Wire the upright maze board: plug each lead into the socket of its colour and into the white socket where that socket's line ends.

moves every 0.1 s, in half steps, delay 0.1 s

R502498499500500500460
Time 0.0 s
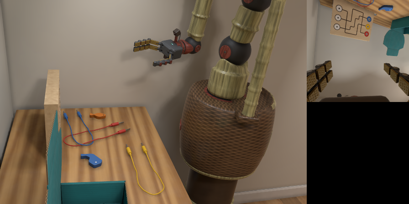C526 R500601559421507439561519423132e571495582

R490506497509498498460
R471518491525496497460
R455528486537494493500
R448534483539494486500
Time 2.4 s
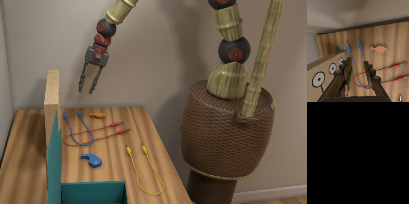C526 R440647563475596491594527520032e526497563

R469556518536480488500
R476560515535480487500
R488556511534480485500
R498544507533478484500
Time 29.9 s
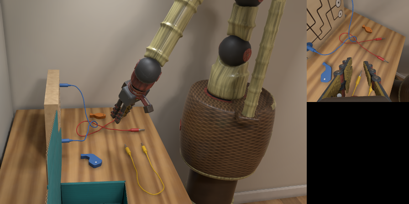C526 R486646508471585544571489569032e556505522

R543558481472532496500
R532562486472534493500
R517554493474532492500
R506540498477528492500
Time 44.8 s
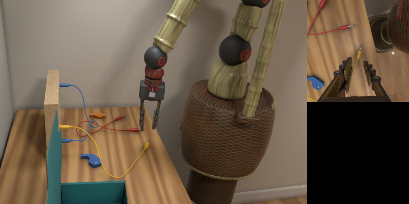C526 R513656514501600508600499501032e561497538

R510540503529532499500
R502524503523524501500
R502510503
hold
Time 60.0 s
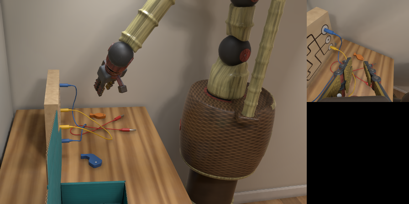C526 R465631535474573563580481557032e545503528

R535508504478534514500
R534508505478534511500
R534510505478536511500
R534512505480536510500
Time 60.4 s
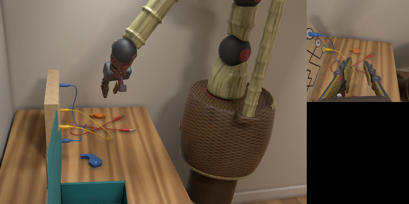C526 R472633535481580557593496538032e548502531

R532514506480536510500
R532514509482536509500
R530514510482538509500
R527516510482538509500
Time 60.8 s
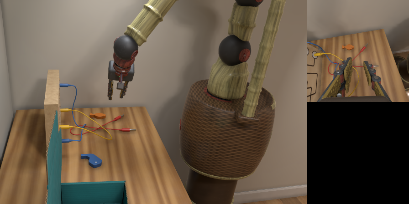C526 R478637536489586550599506513032e550501534

R525518511483538507500
R525520511485538506500
R525522511486540505500
R523522511486540505500
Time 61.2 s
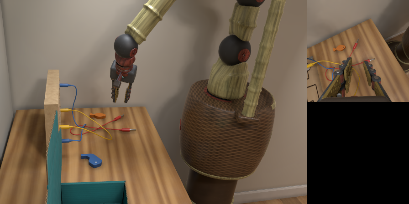C526 R483641538496591542598511485032e551501537

R520524510486540505500
R518526511488540504500
R515528511488540504500
R514528509488540501500
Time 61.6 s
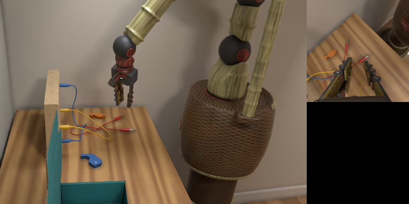C526 R486647540504594534589511457032e549502540

R513528508488540501500
R509528506490542500500
R508528504493542500500
R507530502492542499500
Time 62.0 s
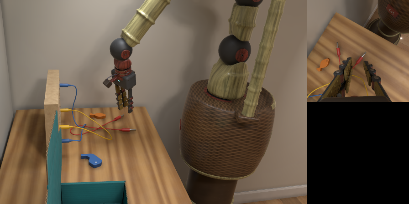C526 R488653541513596524573508432032e544505542

R507530502493540498500
R505530504493540498500
R504530502495538496500
R504530502494532495500
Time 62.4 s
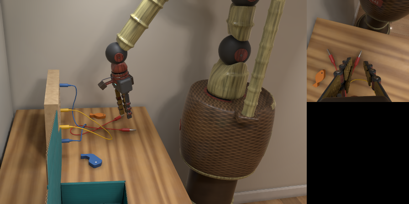C526 R489660541520597515551503414032e538509544

R503518500495520496500
hold
hold
hold
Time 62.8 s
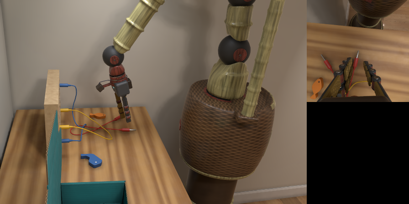C526 R489664541524597510540500408032e534512545

hold
R498506504500502500500
R495518506500504500500
R490534510500510500500
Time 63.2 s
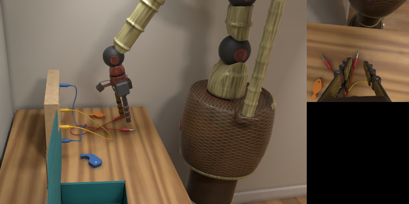C526 R489665541524597510539500408032e534512545

R488544511500512500500
R490546510498512501500
R492540506
R498532504500504503500
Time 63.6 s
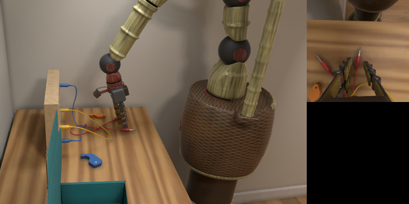C526 R486674543525597508532499405032e527518546

R501526502
R503518500
R503510500500500500500
R501502502
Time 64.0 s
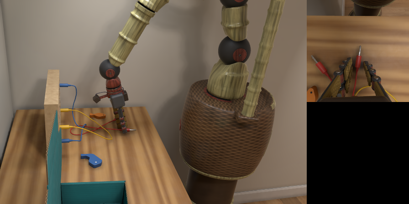C526 R486679543525597508531500405032e524522546

hold
hold
R501502502500500500468
hold
hold
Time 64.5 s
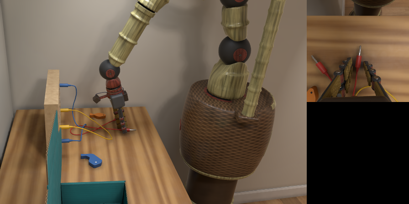C526 R486679543524597508531500405032e524523546

hold
hold
R503502500497498500500
R504500499
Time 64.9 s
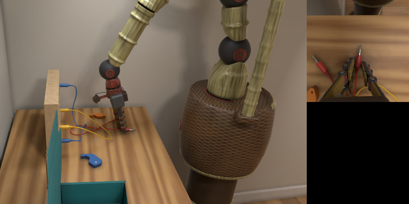C526 R486679543524597509531501405015e524523545

hold
hold
hold
R504492502
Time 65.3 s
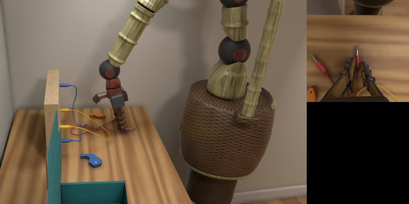C526 R486679543524597508531500405014e524523546

R504480502
R501468502501494502500
R501462502505482506500
R502462503508470507500
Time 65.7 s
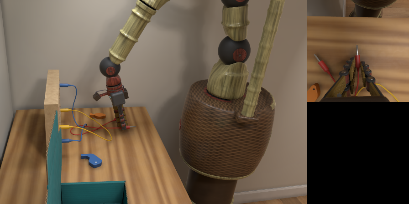C526 R486675543523597509534501406014e526521546

R501462502508462507500
R498464501509460506500
R497466500509458506500
R497466500510460503500
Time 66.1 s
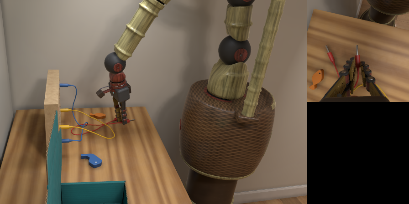C526 R485669543515597519557508418014e532515543

R497464500511460502500
R494466499511460502500
R492466496511458502500
R491468494513460501500
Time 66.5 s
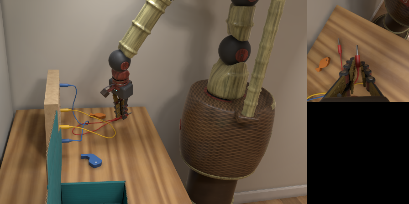C526 R484662543506595529578514438014e538511540

R487468492514460499500
R486470491515460497500
R483472490515460497500
R483474490516462498500
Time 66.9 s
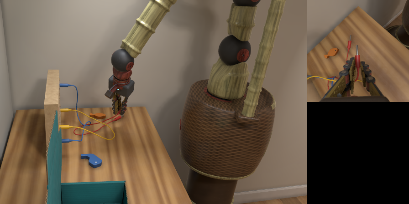C526 R481657541497592539592518464014e542509537

R482474489518462497500
R481476487518462494500
R478478487518462494500
R476482488520464493500
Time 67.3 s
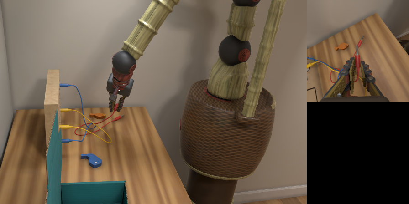C526 R477652538488587548598517492014e543508533

R476484488520464493500
R475484486521464492500
R476484488521464492500
R477484489523466491500
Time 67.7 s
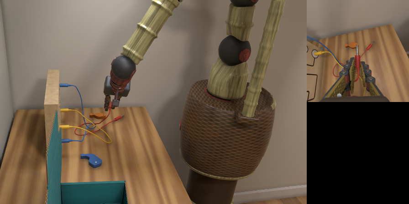C526 R471649535480580556597511520014e542510528

R476482491523466491500
R474484492521468487500
R471484491517468483500
R472486496513470478500
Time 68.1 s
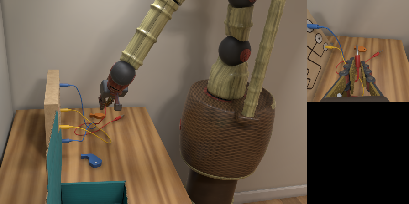C526 R466647533472574562591499542014e540512524

R472486496511470477500
R472486498509472476500
R472486498509470476500
R471488501511470475500
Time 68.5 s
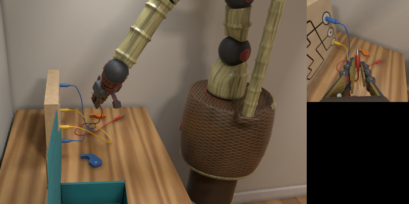C526 R459645532472573562578480559014e537512523

R471488501512470476500
R471490504512470476500
R472490506512470476500
R473492510512470476500
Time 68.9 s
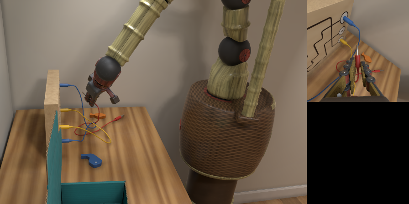C526 R453643532472573562559462571014e533512522

R471494511511472477500
R472498516513470478500
R473500517519468481500
R475502521521468485500
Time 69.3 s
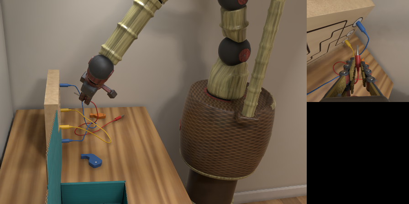C526 R447643534471572563536447577014e530513523

R477502519522468486500
R479504523524468485500
R482508526527470485500
R485510526527470485500
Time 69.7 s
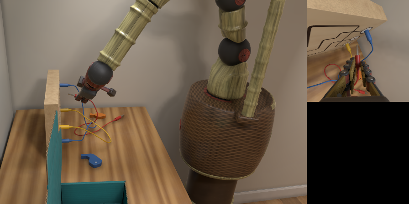C526 R442644538464565567512433573014e527516522

R485510523525472484500
R486510525525474484500
R487510527525476487500
R490514527520482493500
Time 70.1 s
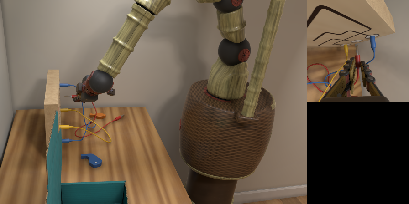C526 R438647543458557570491420560014e523521521

R492514526
R490512527
R490512527
R494512522
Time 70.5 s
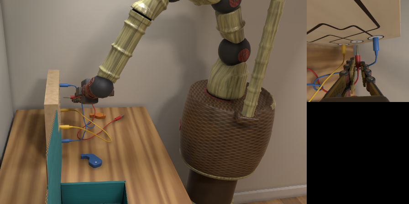C526 R436650548455554571486417554014e520525522

R498504511
Re529530516
hold
R502496503
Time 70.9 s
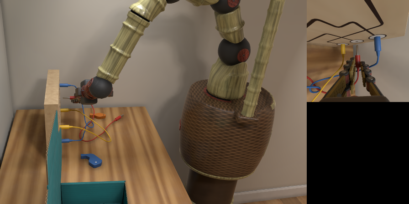C526 R435652549455554571486417554014e519526523

hold
R500498503499500498500
R496496501
R492496499
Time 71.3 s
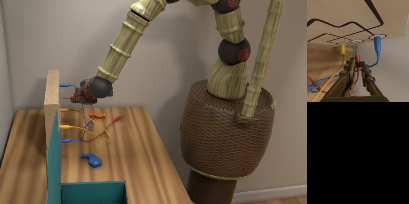C526 R435652550455554571486417554014e519526523

R489496498502498499500
R486496498
R484496499
R482496496
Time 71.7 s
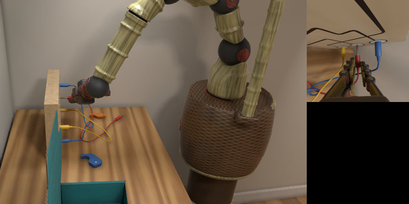C526 R432652549455554571485417553014e517527523

R479496495
R478496494500498503500
R474496495
R470496492
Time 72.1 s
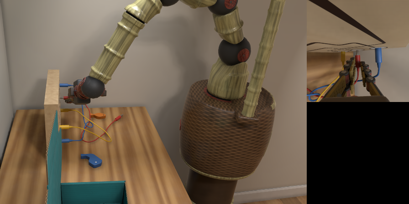C526 R428652548455554571485417553014e516529523

R467494492498496501500
R463494490
R467494492
hold
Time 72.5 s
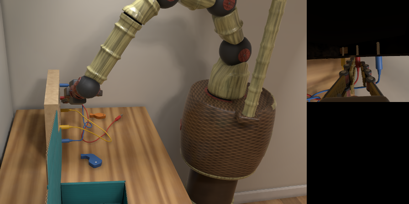C526 R424652547456554572485417553014e513531522

hold
hold
R488496497498496504500
R494496499
R501496502
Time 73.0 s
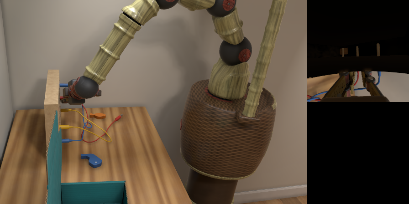C526 R424652547456554572485417553014e513532522

R508496504498498501500
hold
hold
R508496504500500500514
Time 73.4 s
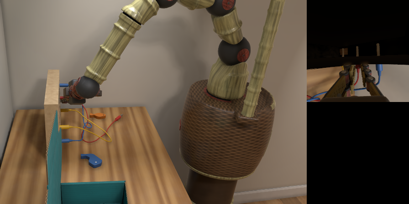C526 R424652547455554571485417553014e514530522

hold
hold
hold
hold
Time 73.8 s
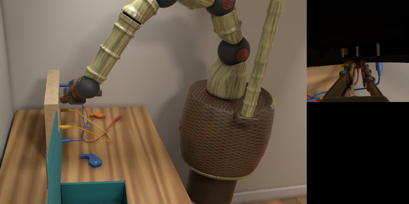C526 R424652547455554571485417553014e514530523

hold
hold
hold
hold
hold
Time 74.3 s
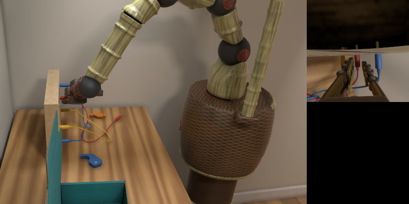C526 R425652547455554571485417553027e514530523

R502496499
R516488491
R530478480
R545468470
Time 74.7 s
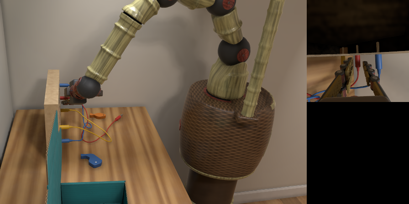C526 R425651546455554571485417553028e515529522

R551462465
R550456463
R548454467499502498504
R543450471
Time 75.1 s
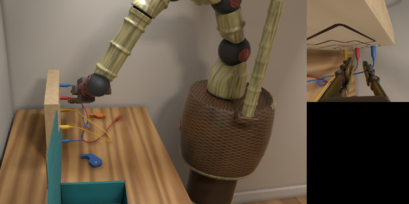C526 R435645539454554571485417553028e522523519

R538448474497502500500
R531450482490510503500
R525454489482520506500
R519456499476528508500
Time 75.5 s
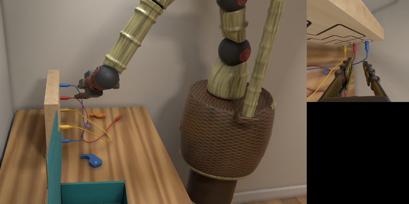C526 R442635534456556570486418556031e530514519

R521460505474530509500
R528464507473532510500
R535470511474534512500
R541478515475536511500
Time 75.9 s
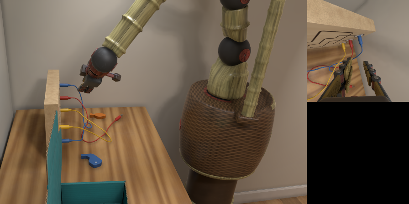C526 R446628534466565568504429570032e535507523

R541486519478534511500
R540492520482532516500
R542496524487532522500
R542498524489532525500
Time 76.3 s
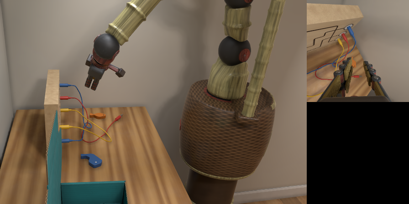C526 R454625537475573564527442577032e540502528

R542498524490532527500
R541500525490532527500
R537502527489532525500
R533508528489530525500
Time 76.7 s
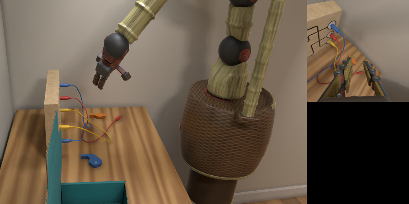C526 R462626541475573564553455572032e545500531

R531512529492530526500
R530518530492530526500
R526522528489532525500
R521524529484532522500
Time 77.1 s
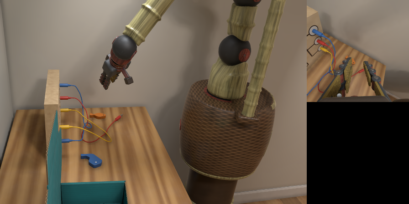C526 R468629547476573564574472560032e549500534

R520526530479532515500
R520528530477534512500
R520528530477534509500
R517528527479534508500
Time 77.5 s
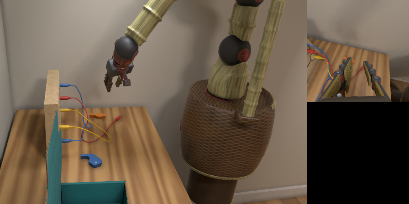C526 R472634553481578559589489544032e549500538

R516528528480534510500
R516530528480536510500
R516530528480538507500
R515530527480538507500
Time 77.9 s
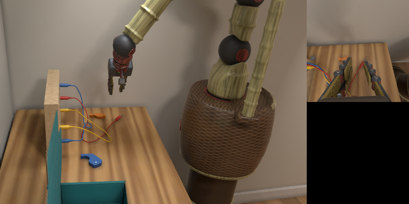C526 R475641558489585551598499522032e548501542

R513532525482538506500
R514534522482538506500
R513536521484538505500
R511538519485538503500
